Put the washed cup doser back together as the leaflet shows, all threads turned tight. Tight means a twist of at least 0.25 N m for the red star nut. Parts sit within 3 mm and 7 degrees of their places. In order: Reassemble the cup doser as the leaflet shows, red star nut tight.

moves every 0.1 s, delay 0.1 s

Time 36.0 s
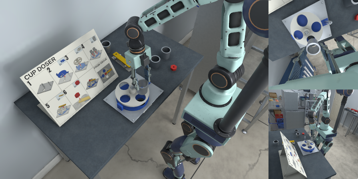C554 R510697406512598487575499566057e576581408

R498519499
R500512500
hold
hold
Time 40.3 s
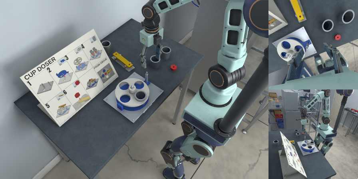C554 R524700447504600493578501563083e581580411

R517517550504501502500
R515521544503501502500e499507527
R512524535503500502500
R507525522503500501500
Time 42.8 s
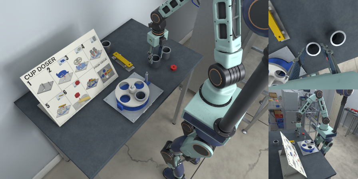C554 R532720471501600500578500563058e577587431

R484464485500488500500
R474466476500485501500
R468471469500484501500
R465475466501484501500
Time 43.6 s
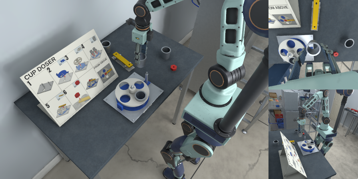C554 R508696448499600501544499590058e578581415

R472485457499484500500
R473488455499484500500
R474490453499484500500
R475494451500484500500e487504503
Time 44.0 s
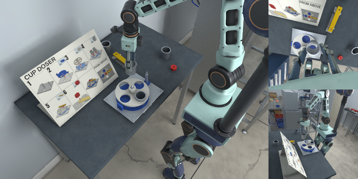C554 R496690428499600501520499598058e575581412

R478497453500484500500e485505504
R486504459499484499500
R495510465499484499500
R502520476500484500500
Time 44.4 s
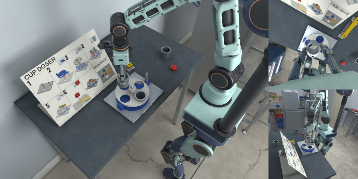C554 R488690409500600501496499600058e568583413

R506528485500484500500
R505529494499489500500
R502524498499495500500
R501513500500498500500
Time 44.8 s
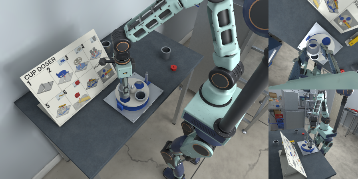C554 R490702403500600500476500597058e564585415

hold
hold
hold
R500504500
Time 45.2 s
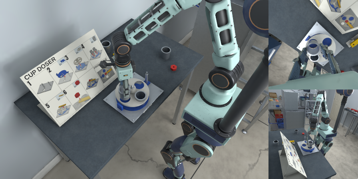C554 R490704403500600501475499597058e562586416

R500508500
R500509500
R500507500
R500507500
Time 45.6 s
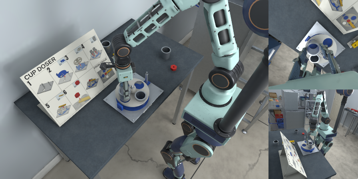C554 R490708403500600501475499597058e561587417

R500507500
hold
hold
hold
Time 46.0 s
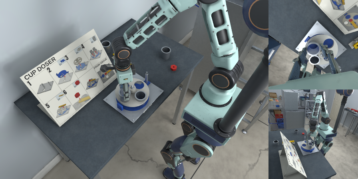C554 R490710403500600501475499597058e559588417

R500499500
R500500500
R500506500
R500512500
R500515500
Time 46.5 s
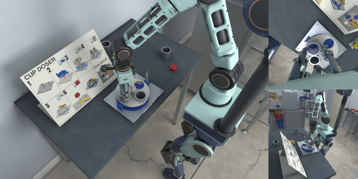C554 R490711403500600501476499597058e558588418

R500515500
R501512500
R500508500
R500504500
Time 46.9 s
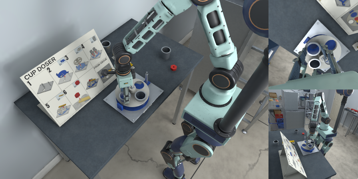C554 R490718403500600501475499597058e555591419

R500502500500500500511
hold
R500499500
hold
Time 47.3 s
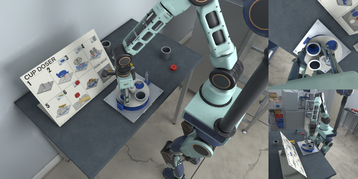C554 R490719403500600501476499597069e554591419

hold
hold
R500488500
R500476501500501500514
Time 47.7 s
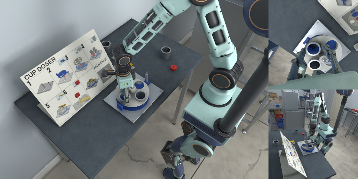C554 R490718403501600501475499597069e554591419

R499469507500503500500
R498467516500504500500
R499472530500506500500
R504479541499506500500
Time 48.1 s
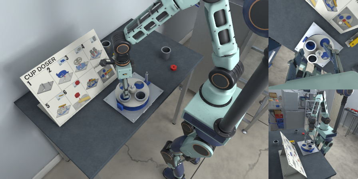C554 R489705408500600501480499598083e561587417

R514486546499506500500
R525491547500506500500
R533495544501506499500
R536497541501506499500
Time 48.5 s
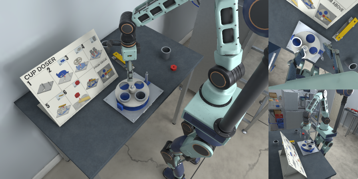C554 R497699428500600500489500599083e570584418

R536500541500506500500
R536502542500505500500
R535504542501505499500
R535505542501505499500
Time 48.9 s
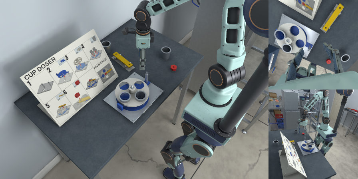C554 R513699446499600500498500600083e579581415

R535507542500505500500e511501510
R535508542500506500500
R535509543501506499500
R534509542501505499500
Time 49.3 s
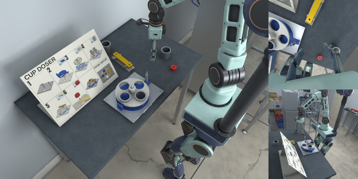C554 R528702465499600499506501600083e584581419

R535509541501505499500
R535510540501506500500
R532514537501506500500
R527519532500505499500
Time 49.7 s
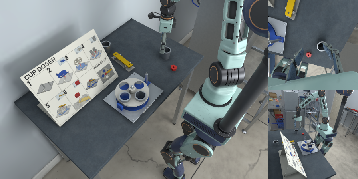C554 R543707482499600500515500599083e587583426

R517521521500504499500
R509520511501504500500
R503512504
R500504500
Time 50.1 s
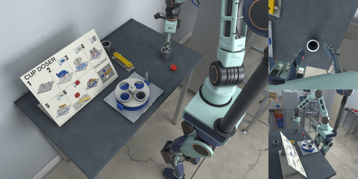C554 R550716490500600499521501598083e588587435

hold
hold
R499506500
R498513499
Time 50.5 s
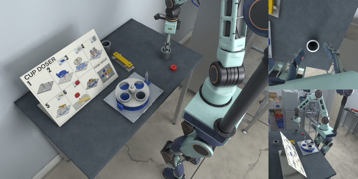C554 R550716490500600500521500598083e588587436

R498516499499500499500
R499516500500500499460
R500511500500500500460
R500505500500500500460
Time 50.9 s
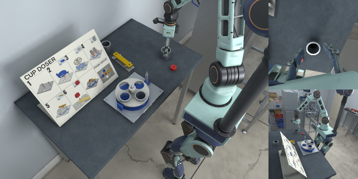C554 R549723490501600500521500598079e586590440

R500501500500500500460
R500500500500500500460
R500500500500500500490
R500500500500500500490
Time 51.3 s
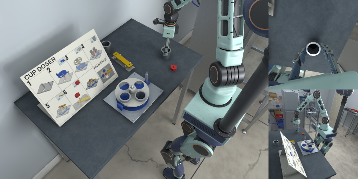C554 R549723490501600499521500598058e586590441

R500500500500500500490
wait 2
R500490499500499500500
R499479498500497500500
R493469493500493501500
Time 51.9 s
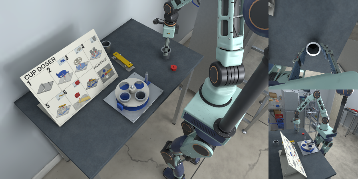C554 R549722490501600499520501598058e586590440

R486467486500489500500
R477470477500486500500
R469475470500485500500
R466479466500485500500
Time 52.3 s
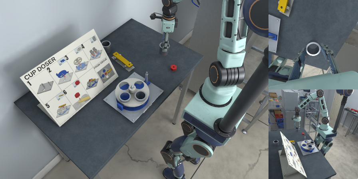C554 R544709484500600500505500600058e587585430

R465481465500485501500
R465482465499485501500
R466482465499485501500
R465483464500485500500e497498491
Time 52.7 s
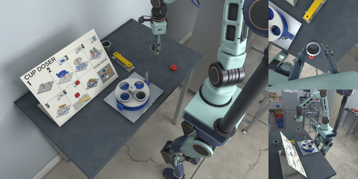C554 R528700469500600500482500598058e585582421

R466484463500485500500
R467486463500485500500
R469487460499485500500
R473491457499484500500
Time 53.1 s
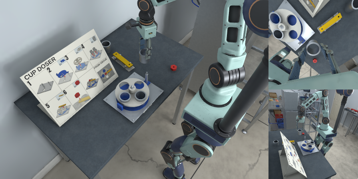C554 R513694453500600500460500592058e582581417

R479495455500484500500
R491501457500484500500
R502506460500484500500
R508515470500486500500
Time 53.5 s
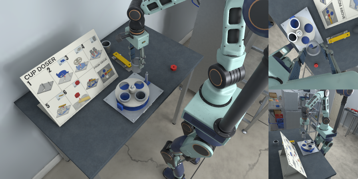C554 R505692434501600501439500579058e580581414

R508522480500488500500
R505525490499491500500
R502521497499495500500
R501512500
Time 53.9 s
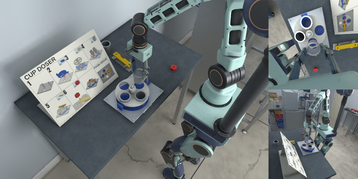C554 R507700424501600501425500567058e579581412

hold
hold
hold
R500499500
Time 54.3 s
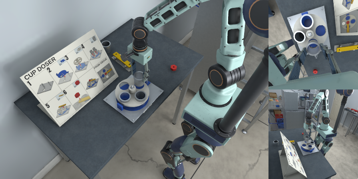C554 R508704424501600500424500565058e578581415

R500502500
R500506499
R500509499
R499508499
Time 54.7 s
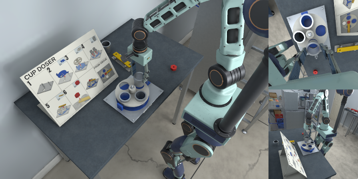C554 R508706424501600501424500565058e577582415

R500507500
R501507500
R500506500
hold
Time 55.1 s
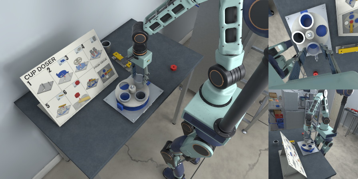C554 R508709424501600500424500565058e575583418

R500499500
hold
hold
R500506500
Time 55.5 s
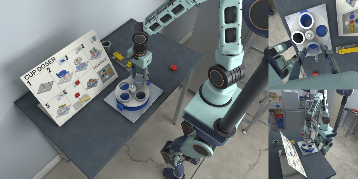C554 R508710424501600500424500565058e575583418

R500513500
R500515500
R500514500
R500511500
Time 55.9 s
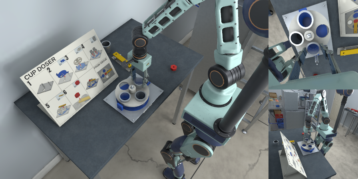C554 R508715424501600500424500565058e572585421

R500509500
R500505500
R500503500500500500511
R501500500
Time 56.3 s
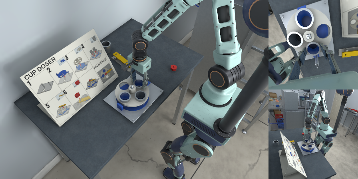C554 R507719424501600501424500565058e569586423

R501499500
hold
hold
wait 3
R500489500
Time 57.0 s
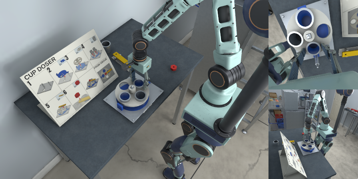C554 R508718424501600500424500565069e569586423

R499477500500501500514
R497471505500504500500
R493471512499506501500
R485479524498508501500
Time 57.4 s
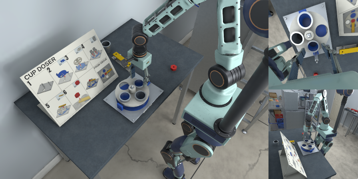C554 R507710425501600501426500567075e574583419

R479488535498510502500
R475496543498511502500e489513530
R473498545498510502500
R472499547499510502500
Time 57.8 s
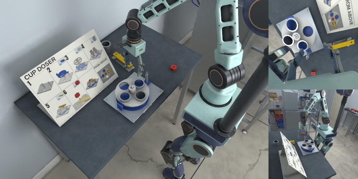C554 R499704438498600498436500577083e573586425

R473501546499510502500
R472501546499510503500
R472502547500510503500
R472502547500510503500
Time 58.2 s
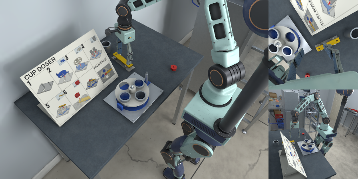C554 R487704459495600495449501586083e566594439

R472503546500510503500
R472504546500510503500
R471504546500510503500
R471505546500510504500
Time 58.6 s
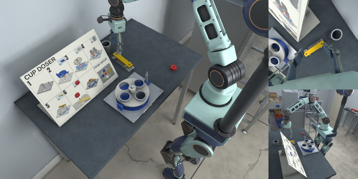C554 R475705480491599495462501593083e557606449

R472506545500511504500
R476510540500511503500
R479514533501509503500
R486518521501507503500
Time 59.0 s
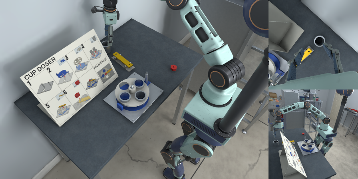C554 R463708499486599496478501598083e547623456

R493518511501506503500
R497511504
hold
R500500500
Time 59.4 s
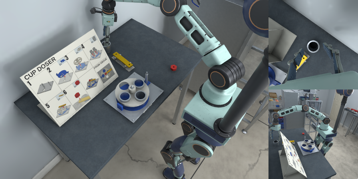C554 R459715505483599497486500599083e543630459

hold
R500501500
R499507499
R499514499499500499500
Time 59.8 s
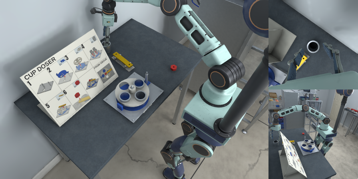C554 R459715505483598498486500599083e544630459

R499517499
R499516500500500500460
R500510500500500501460
R500505500500500500460
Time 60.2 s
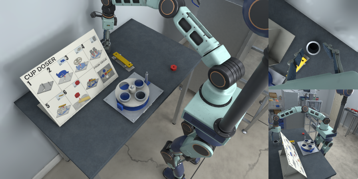C554 R459722505484599497486501599083e542633459

R500501500500500500460
R500501500500500500460
R500500500500500500490
R500500500500500500490
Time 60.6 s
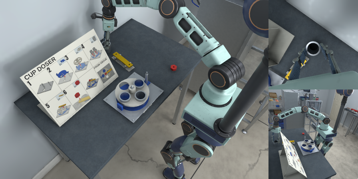C554 R459723505483599497486501599058e542633460

R500500500500500500490
hold
hold
R500489500500501500500
R501478498500503500500
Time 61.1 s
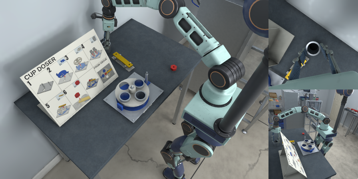C554 R459723505483599497486501599057e542633460

R506468491501506500500
R512467481501509500500e517463490
R519470471500511500500e523455485
R525477463499512499500e524453478
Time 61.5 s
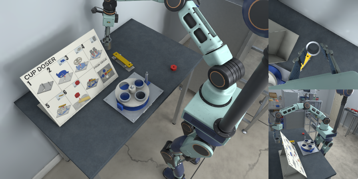C554 R462710499483599500497499600057e547623456

R527481457499512499500
R528482456499512498500
R527484456499512498500
R525485455499512499500
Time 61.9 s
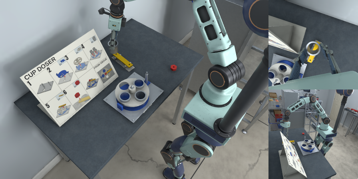C554 R474702481484599503516499599057e558602444

R523486453499512499500
R520487451499512499500
R516489449499512499500
R512491449499512500500
